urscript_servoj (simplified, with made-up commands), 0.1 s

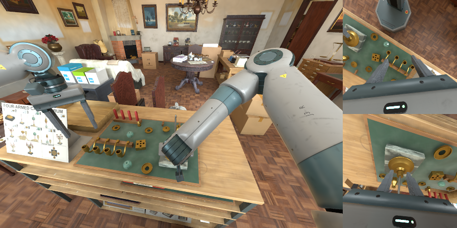R joints 109 6 -119 135 57 -81 136, 493 0 951, 57 0 -82, -1 100 0, 46. L joints 114 69 -92 119 -66 102 -93, 450 374 1122, -7 -8 -99, -56 83 -2, 82. Torso joints 705. Base. Camera 141 6 1445, 80 3 -60, 4 -100 0
right: servoj([1.9002, 0.0980, -2.0706, 2.3529, 0.9912, -1.4199, 2.3661])
right: rq_move(163)
left: servoj([1.9877, 1.2046, -1.6083, 2.0722, -1.1600, 1.7865, -1.6280])
left: rq_move(91)
set_torso([0.705])
set_base([0.000, 0.000, 0.0000])

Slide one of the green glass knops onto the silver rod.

right: servoj([1.9641, 0.1884, -2.0214, 2.4496, 1.1063, -1.4076, 2.3710])
left: servoj([1.8591, 1.1333, -1.6473, 1.8805, -1.1315, 1.6820, -1.6594])
left: rq_move(126)
set_base([0.000, 0.000, 0.0004])
